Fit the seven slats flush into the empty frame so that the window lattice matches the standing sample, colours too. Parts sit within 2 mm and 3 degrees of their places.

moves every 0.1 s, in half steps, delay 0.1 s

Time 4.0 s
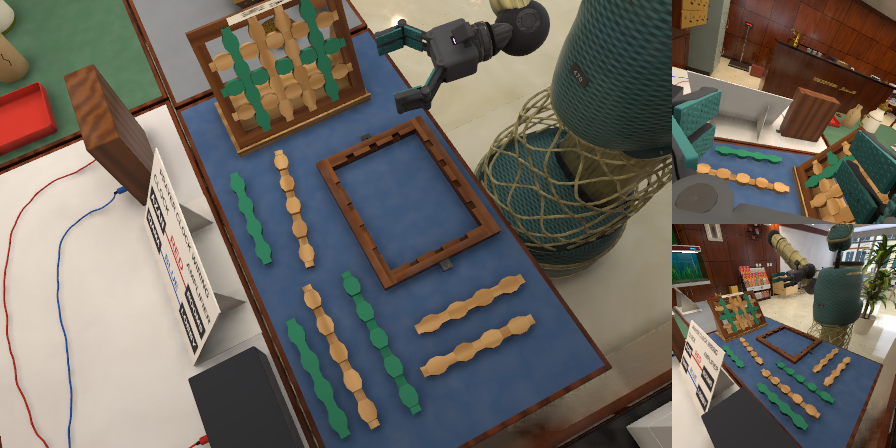C566 R510665393404517480478492597112e544603510

hold
B500500506
B500500521
R501500496 B500500536
B500500543
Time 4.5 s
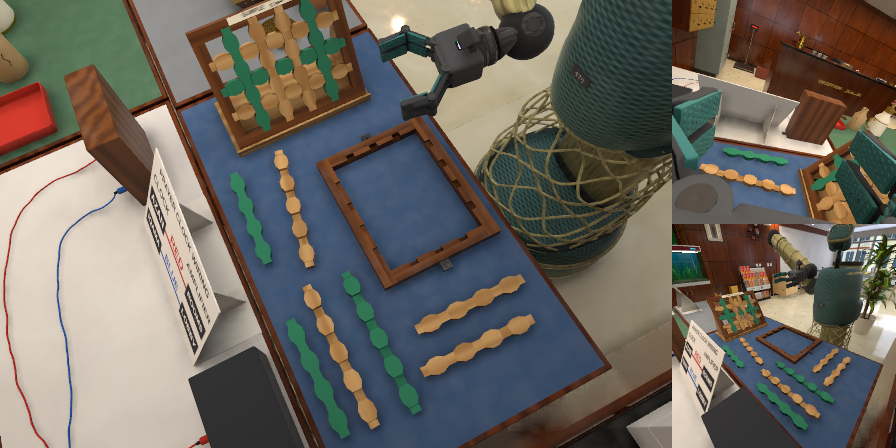C566 R514665384405517474472492596112e541603503

B500500539
B500500524
hold
R499500504
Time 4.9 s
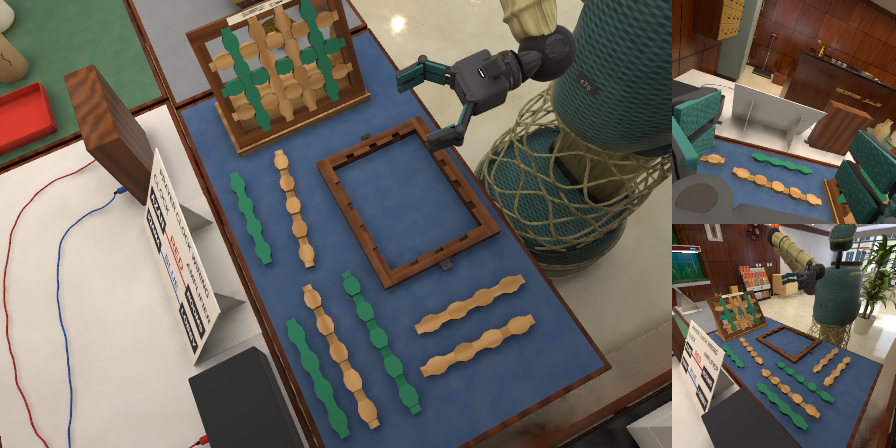C566 R520665372407517467465492593112e538603493

hold
hold
R499502498500498500460
R497508488501494498460
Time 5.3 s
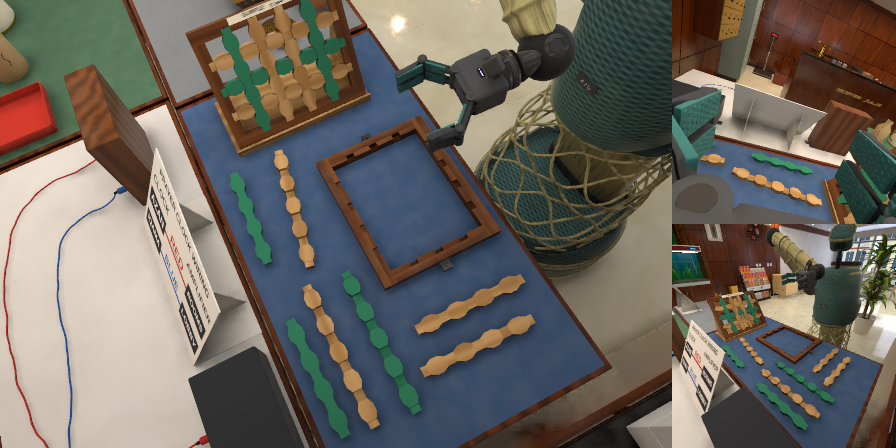C566 R519665372407517467465492593112e537603493

R492518475501486496460
R482536453502476493460
R476550438503466489474
R475558428505458488500
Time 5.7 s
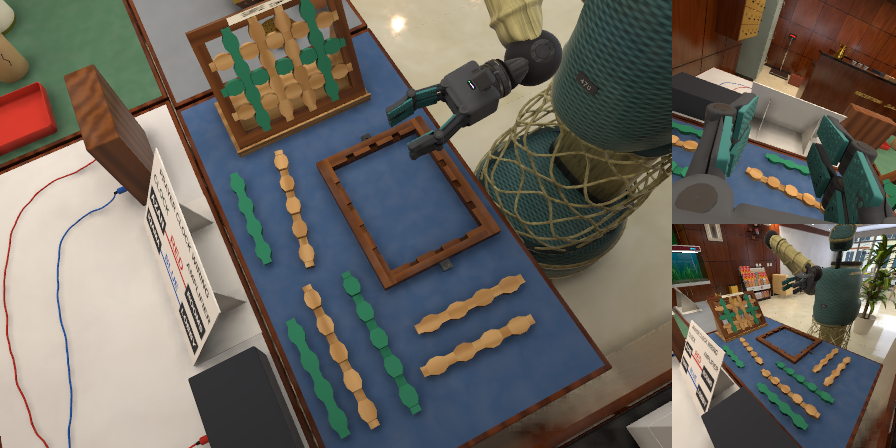C566 R516673363415522453450492586050e531610494

R475560426505456488500
R475560426507456488500
R474558424507456488500
R475558426508456490500
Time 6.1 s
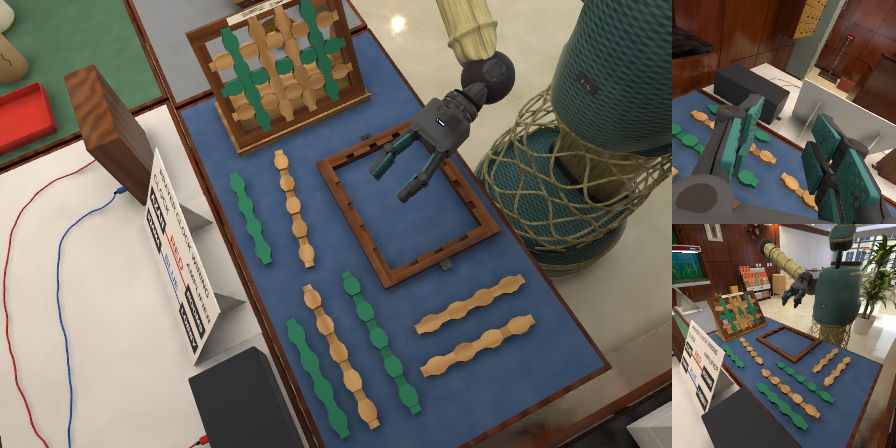C566 R510686347436532431425494566050e521622495

R475560428510456491500
R475560428510456491500
R477560426510456491500
R475562426513456493500
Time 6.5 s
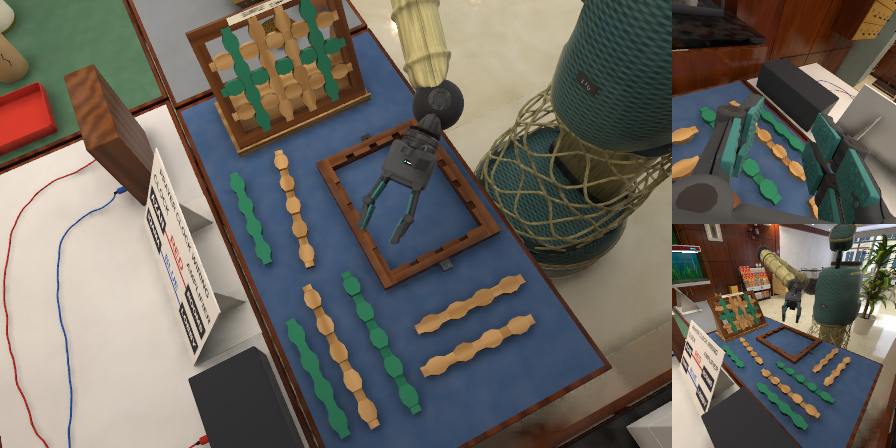C566 R504699331462541417408495540050e516631490

R475562426513456493500
R477560427511456495500
R477560427512458497500
R475562428514458496500e548480366
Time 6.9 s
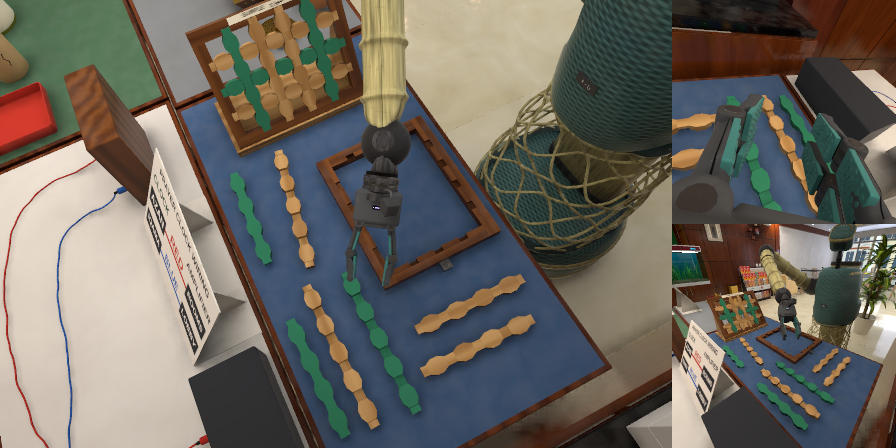C566 R498713316491550414400497508050e521628470

R475560428514458498500
R476564430515460500500
R474564430513460501500
R476566432513462501500
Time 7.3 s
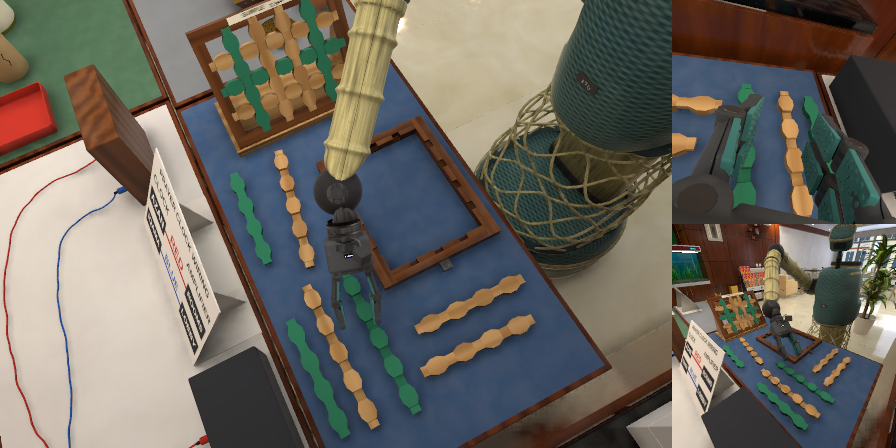C566 R492726300518559421403499477050e527634441

R479564435511464503500
R488552454507474502500
R493534473504486501500
R497514490
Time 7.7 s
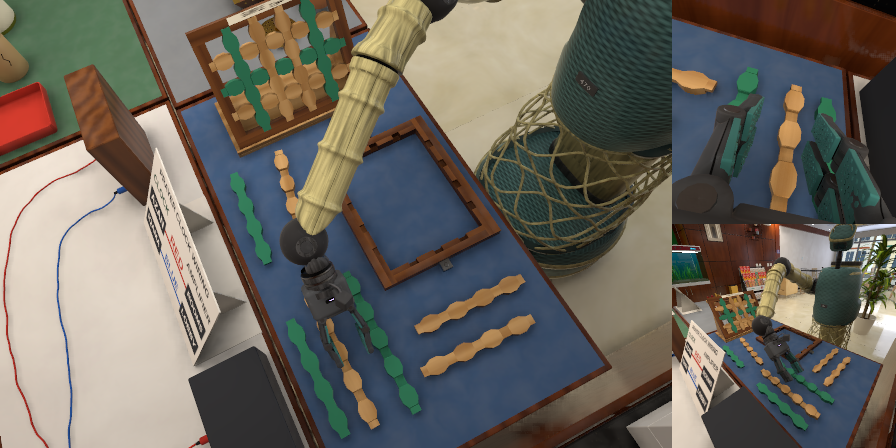C566 R489738290533564431410501457050e529652423

hold
hold
R500500500
R496502501
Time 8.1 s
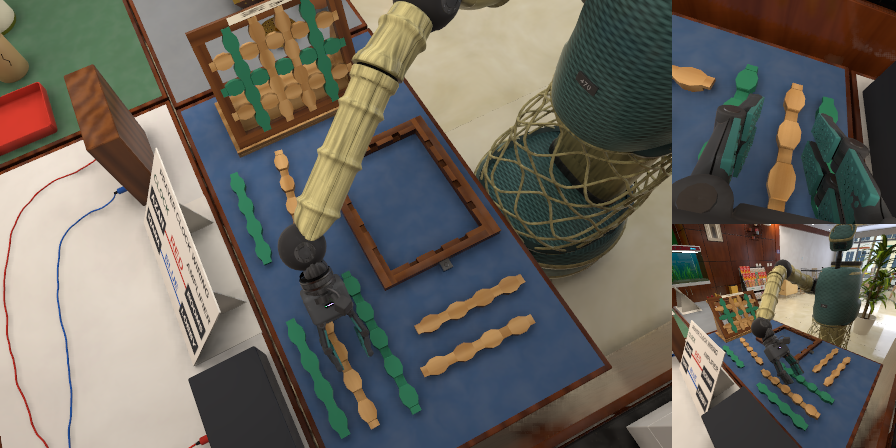C566 R489738290533564431410500457050e529652423

R481516505500498500500
R467532509
R469548508
R479550506
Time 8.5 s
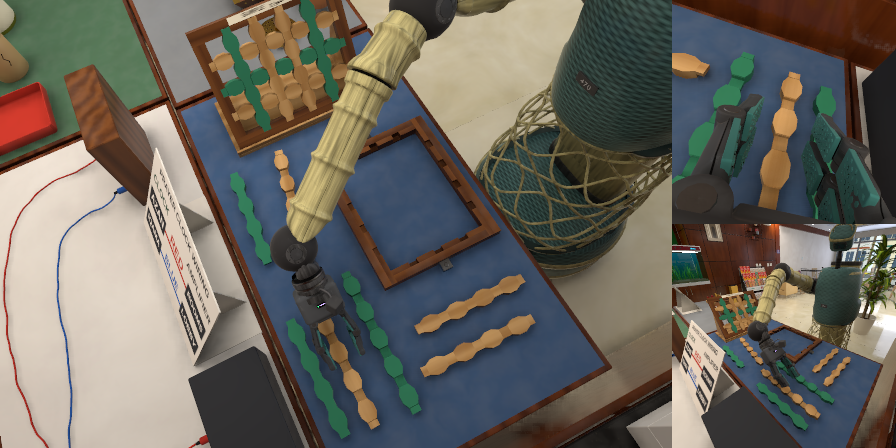C566 R484745291534564431410501456050e527659422

R490546503
R496540501
R500528500
R502518499
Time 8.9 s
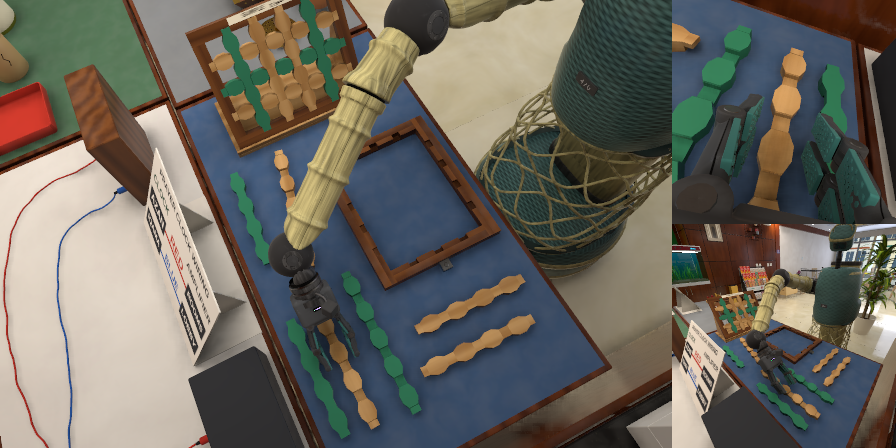C566 R482754292534564431410501456050e525666421

R502508499
hold
hold
hold
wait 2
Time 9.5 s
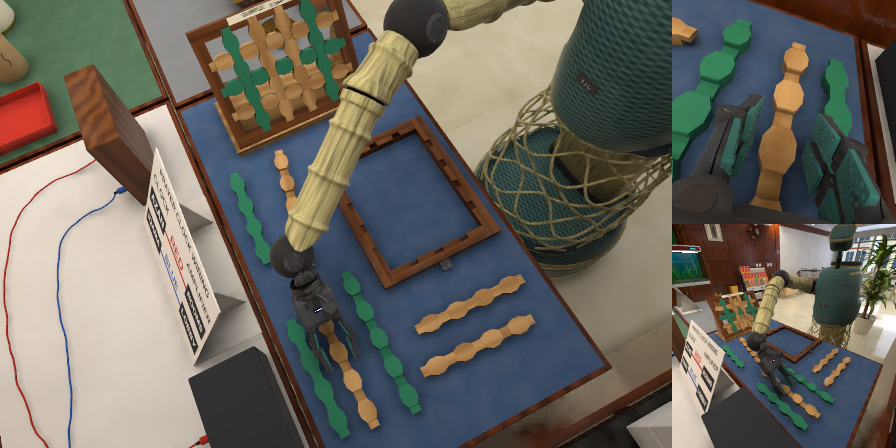C566 R482755292534564431410500457050e525666421

R501498498
hold
hold
hold
R501500502500500500460
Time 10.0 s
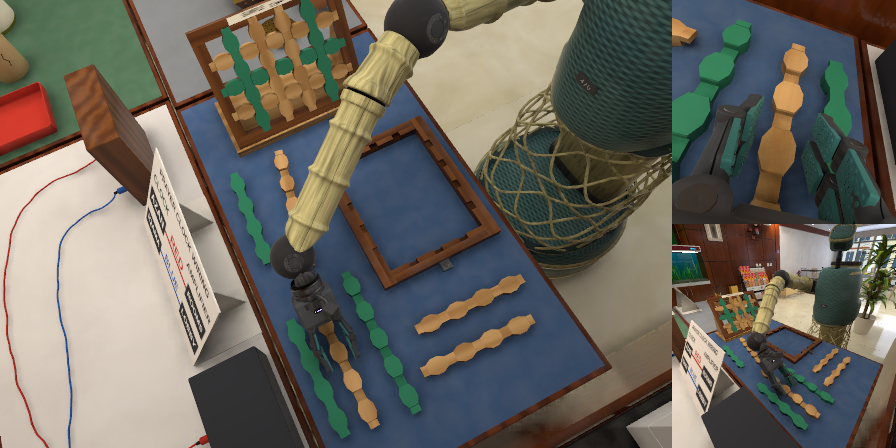C566 R482754291534564431410500457050e525666421

R500500500500500500460
R500500500500500500460
R502500499500500500490
R502500499501500502490
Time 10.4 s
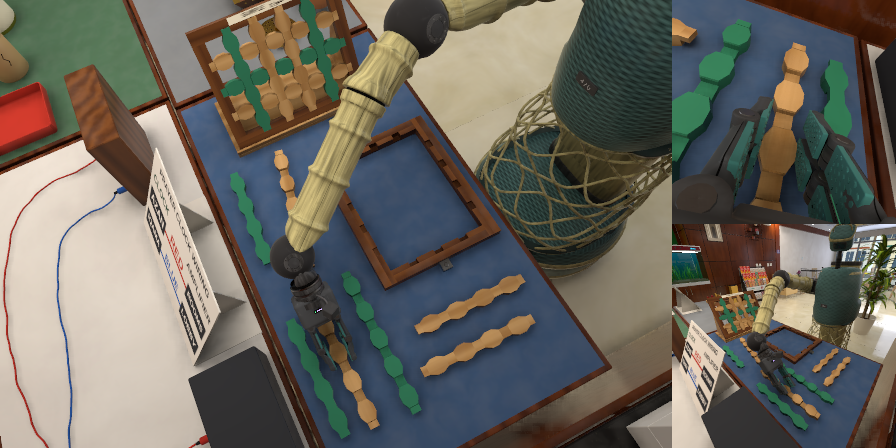C566 R482755292534564431410500457033e525666421

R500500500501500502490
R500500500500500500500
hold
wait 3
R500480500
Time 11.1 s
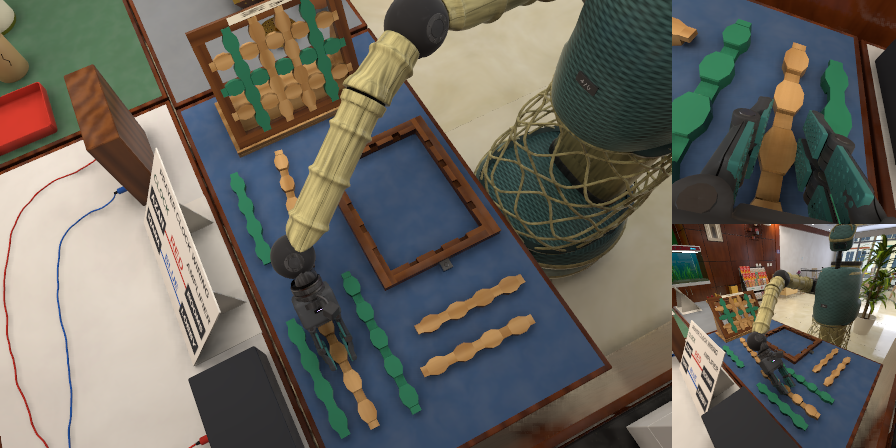C566 R482755291533564431410500457033e525666421

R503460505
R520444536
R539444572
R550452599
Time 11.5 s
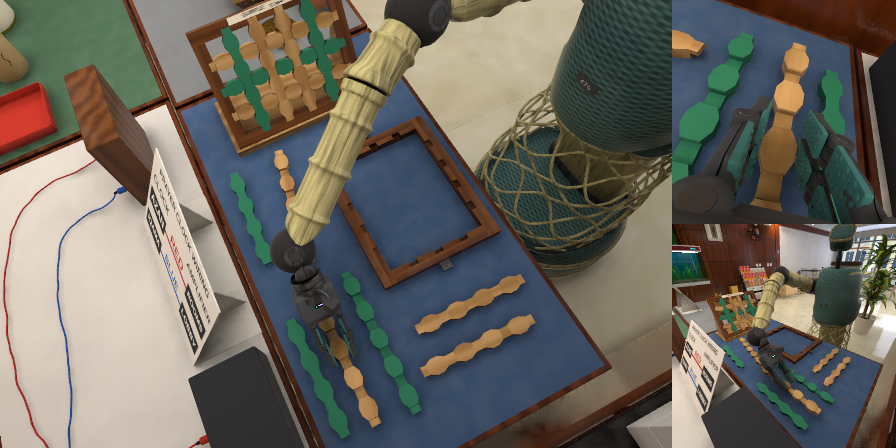C566 R485746296533564431410500457034e525652430

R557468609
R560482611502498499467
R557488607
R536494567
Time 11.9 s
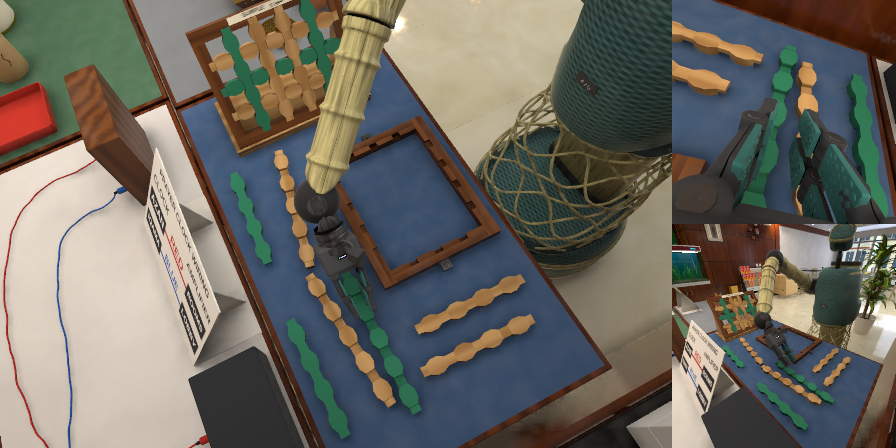C566 R498740319532564430410499457011e523634452

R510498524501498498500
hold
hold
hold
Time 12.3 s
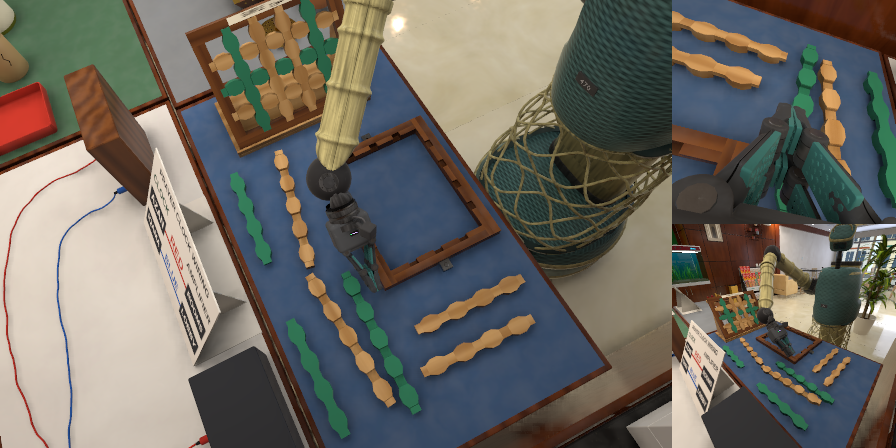C566 R501739325533564431410500457000e522632454

R494498485500498500540
R485500467500496500540
R472500441500494500540
R463500421500490500524
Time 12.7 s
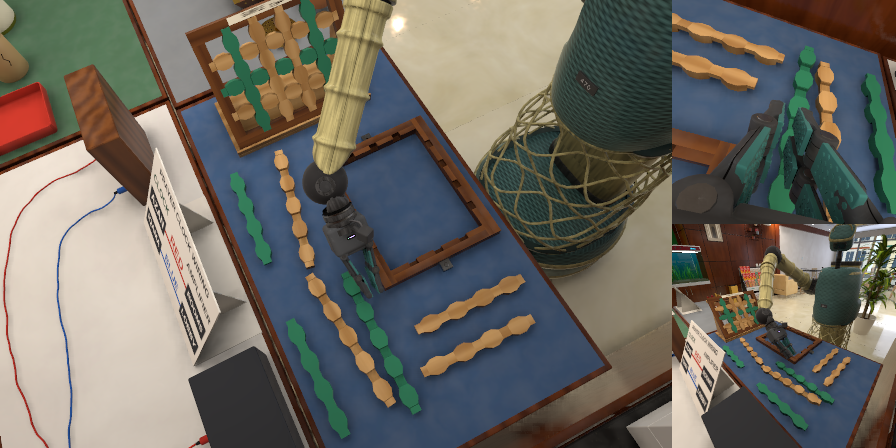C566 R498739320535564432411500455038e523636447

R458506412500490500500
R460514417500490500500
R472520441498494501500
R485522467498498501500
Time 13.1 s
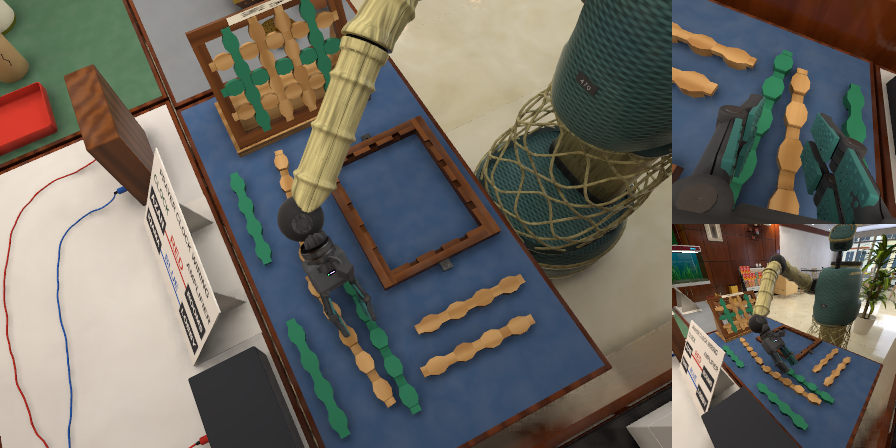C566 R489741303540565435415501448048e525651430

R493512487
hold
R501498498
R502500499
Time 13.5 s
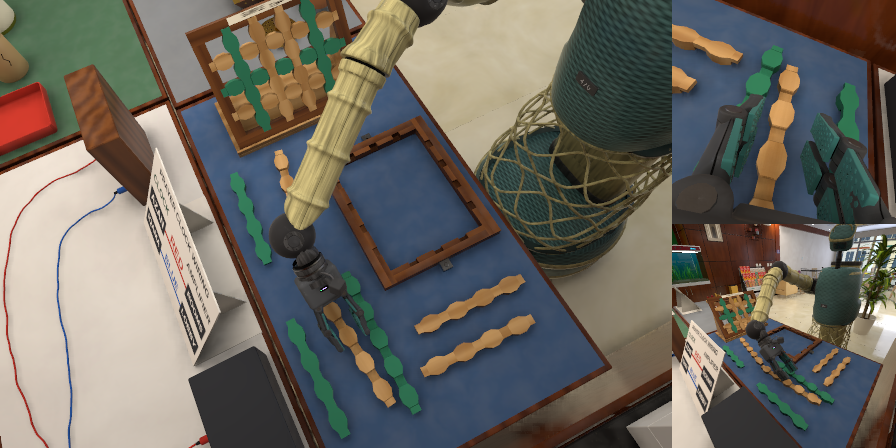C566 R488743300540564435415500448048e525654428

R500504500
R499522502
R498542501
R498546501
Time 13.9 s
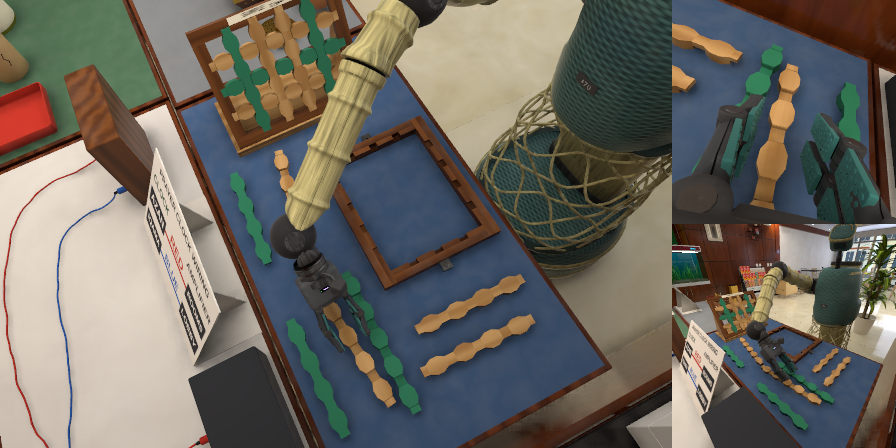C566 R488747300540564435415500448048e524657428

R500538500
R500522500
R502514499
R500508500
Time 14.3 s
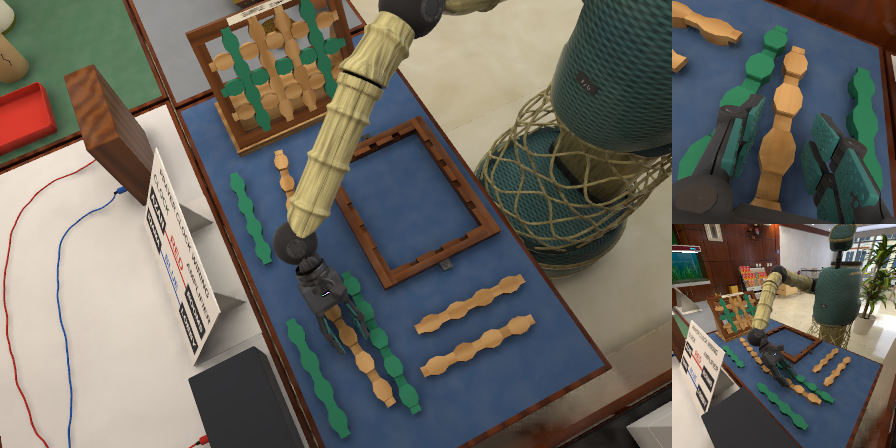C566 R488754300540564435415500448048e523661427

hold
hold
hold
R502498499500500500460
